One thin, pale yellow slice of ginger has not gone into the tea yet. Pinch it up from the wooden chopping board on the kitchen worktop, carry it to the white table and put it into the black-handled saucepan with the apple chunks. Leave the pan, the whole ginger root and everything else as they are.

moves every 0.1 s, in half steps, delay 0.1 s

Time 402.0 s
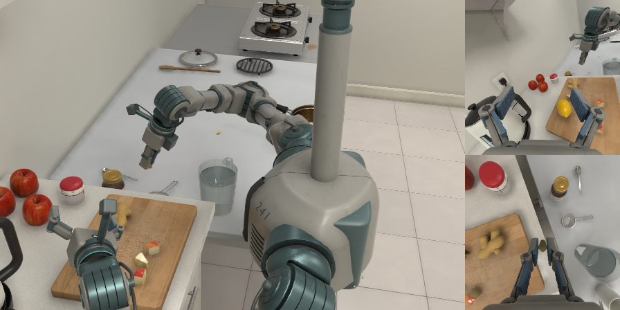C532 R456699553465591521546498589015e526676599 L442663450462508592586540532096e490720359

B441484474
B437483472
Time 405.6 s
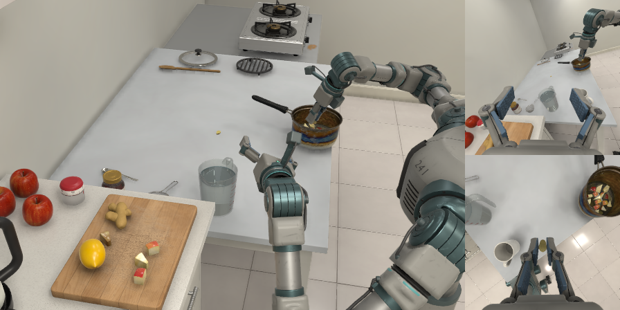C532 R573699625472591530570498571015e661673633 L528663513488508599591541508096e549720411

R524506605502506501500
R522510603502504501500
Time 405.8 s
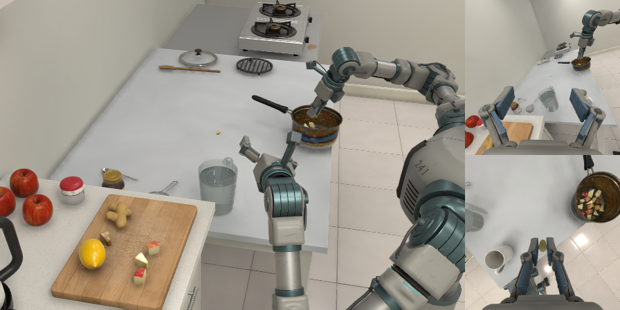C532 R575700636472591531572499570015e667671632 L528663513488508599591541508096e549720411

R522512603503504503500
R522514600503504503500
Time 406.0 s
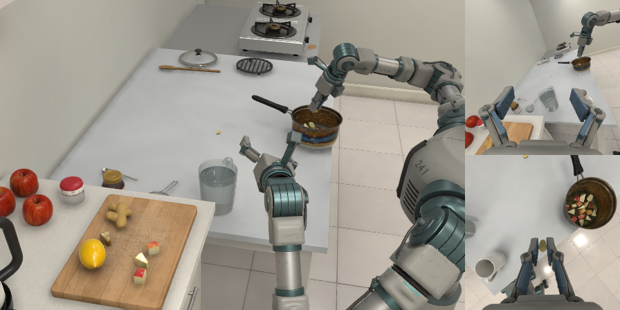C532 R577702648472591531573499569015e671670632 L528663513488508599591541508096e549720411

R522518600503506503500
R522522600
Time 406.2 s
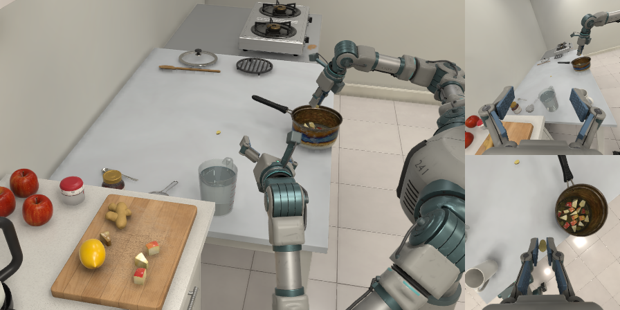C532 R580703659472591532574499568015e673669631 L528663513488508599591541508096e549720411

R522526600502504501500
R520532596503506503500
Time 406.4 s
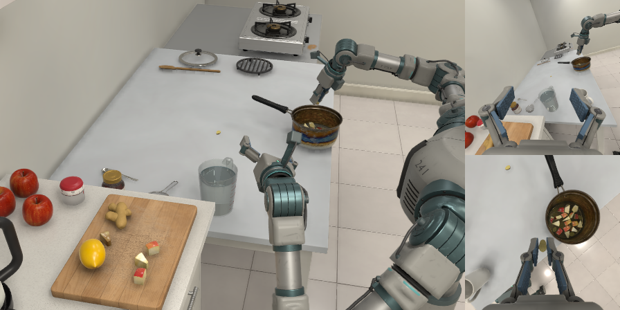C532 R582706670472590533575499566015e674669631 L528663513488508599591541508096e549720411

R520540594503506503500
R518550587
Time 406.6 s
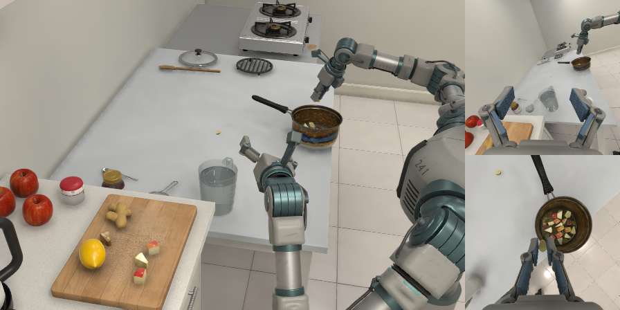C532 R584710681472590533576500565015e673670631 L528663513488508599591541508096e549720411

R516558580502504501500
R513562561504506501500
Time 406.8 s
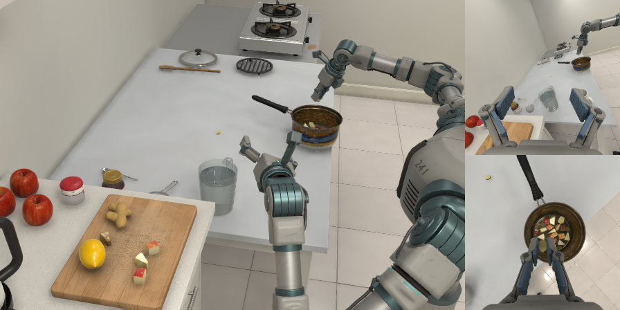C532 R586715691472590534577500564015e670672631 L528663513488508599591541508096e549720410

R510558543
R505548522
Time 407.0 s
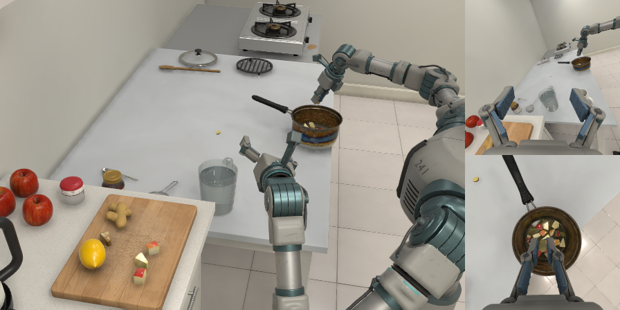C532 R588722699472590535578500562015e667675632 L528663513488508599591541508096e549720410

R501536508e487508500
R500520500
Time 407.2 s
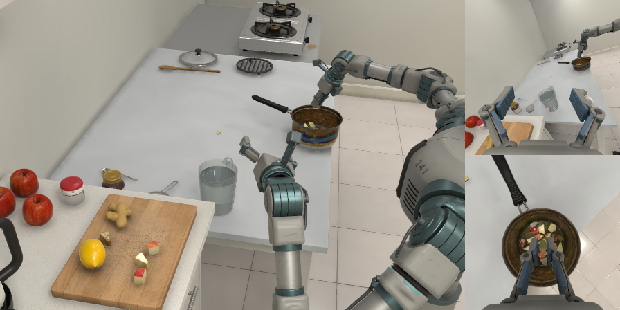C532 R588728702472589536579500562015e666677632 L528663513488508599591541508096e549720410

hold
hold
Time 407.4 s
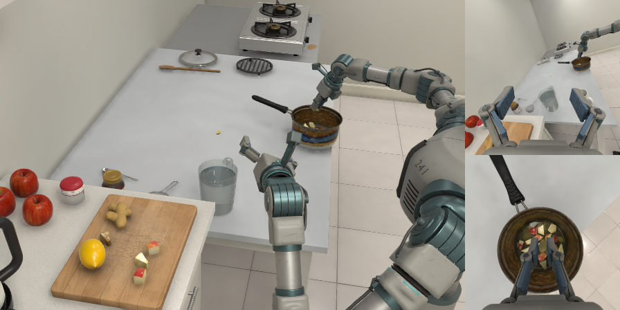C532 R588731703473589536579499562015e665677632 L528663513488508599591541508096e549720410

hold
hold
hold
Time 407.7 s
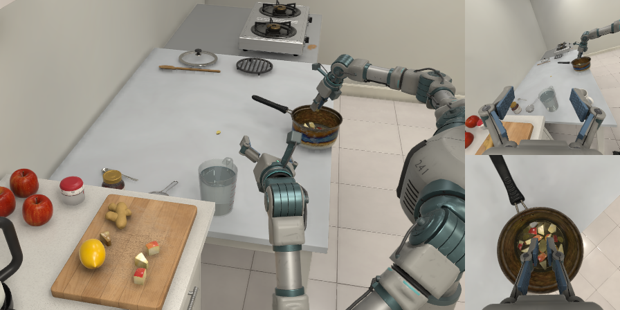C532 R588731703472589536579499562015e665677632 L528663513488508599591541508096e549720410

R500496494
hold
hold
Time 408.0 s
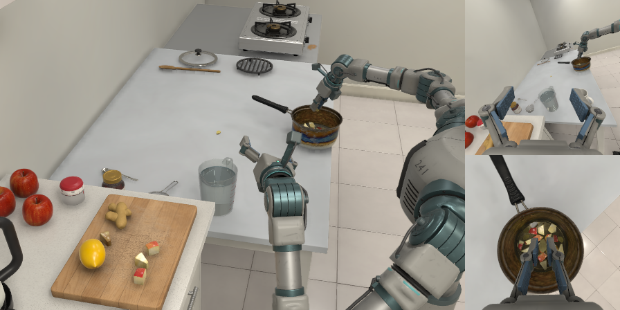C532 R588731702472589536579499562015e665677632 L528663513488508599591541508096e549720410

hold
R497512497
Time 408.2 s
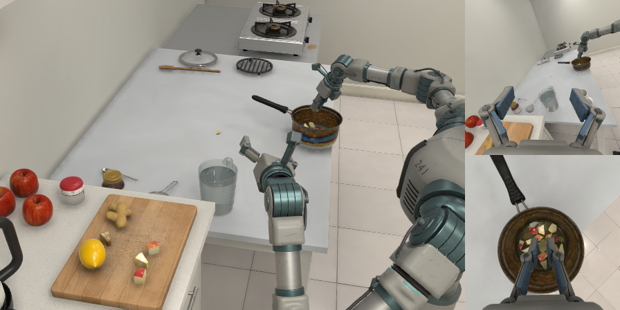C532 R588731702472589536579499562015e665677632 L528663513488508599591541508096e549720410

R494532498
R494556498
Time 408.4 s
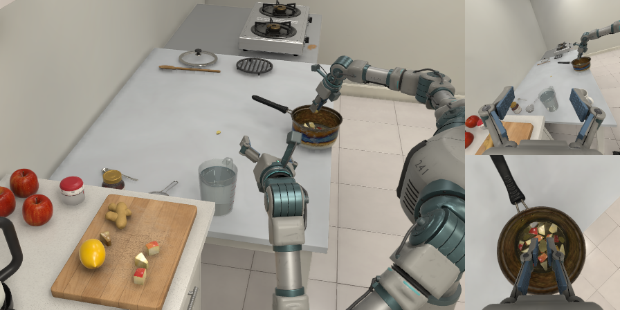C532 R587733702472589536579499562015e665677632 L528663513488508599591541508096e549720410

R496570499
R497566497
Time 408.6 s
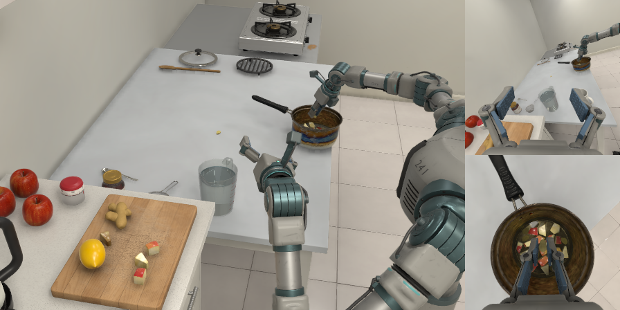C532 R587740702472589536579499562015e663679632 L528663513488508599591541508096e549720410

R500550497
R501532496
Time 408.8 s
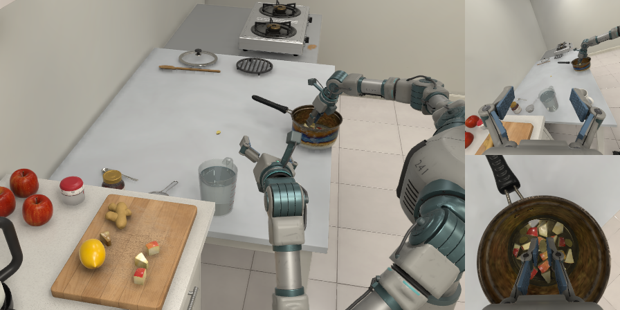C532 R586748703473589536579499562015e661683631 L528663513488508599591541508096e549720410

R500520497
R500508497
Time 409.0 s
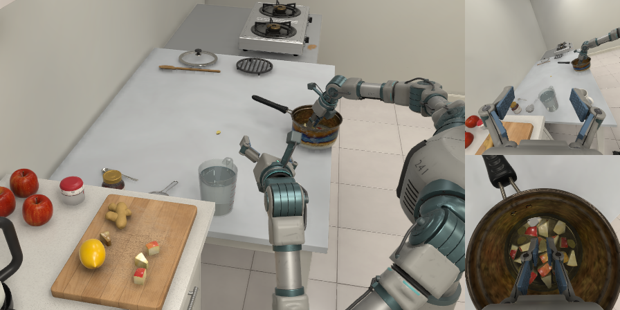C532 R586751703472589536579499562015e661684631 L528663513488508599591541508096e549720410

hold
R503494497
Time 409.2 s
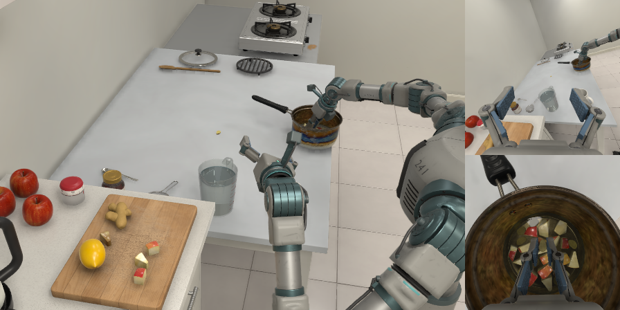C532 R586752703472589536579499562015e660685631 L528663513488508599591541508096e549720410

hold
hold
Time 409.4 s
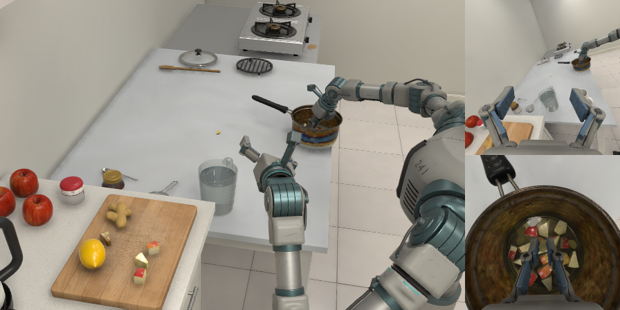C532 R586752703473589536579499562015e660685631 L528663513488508599591541508096e549720410

hold
R500496497500500500513
hold
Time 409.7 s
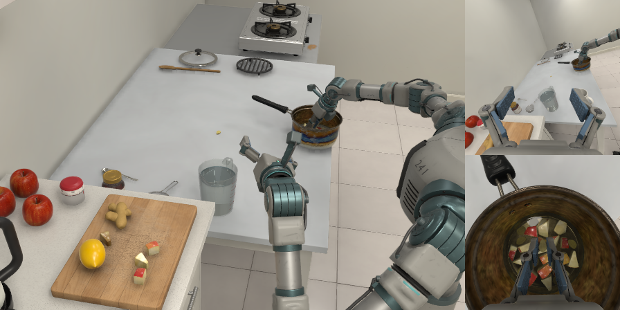C532 R586752703473589536579499562015e660685631 L528663513488508599591541508096e549720410

hold
hold
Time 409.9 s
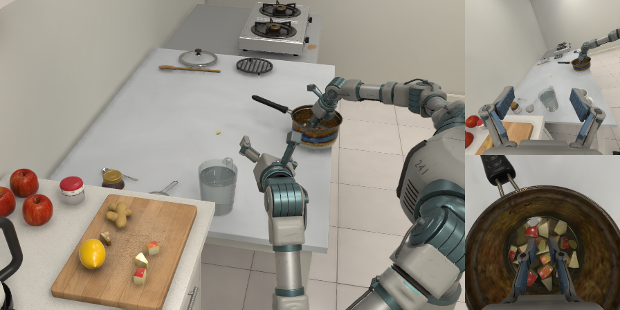C532 R586752703473589536579499562028e660685631 L528663513488508599591541508096e549720410

R503486497
R505470494
